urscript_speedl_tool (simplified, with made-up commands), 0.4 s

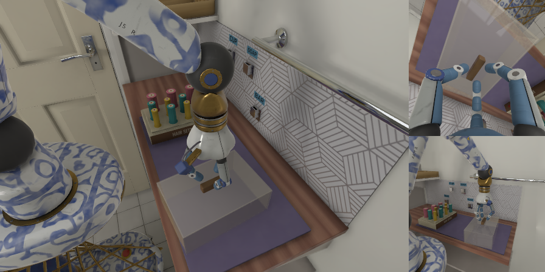R 2 401 324, 0 100 0, -48 0 88, 35, tips 0 -25 146, 22 13 146, -22 12 146. Base. Camera 523, -2 66 75, 100 3 0

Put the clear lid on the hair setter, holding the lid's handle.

speedl(in_tool([-0.001, 0.000, 0.039, 0.00, 0.00, 0.00]), a=5)
rq_move(231)
set_thumb([0.000, 0.031, 0.000])
set_index([-0.027, -0.016, 0.000])
set_middle([0.024, -0.013, 0.000])
set_base([0.000, 0.000, 0.000])
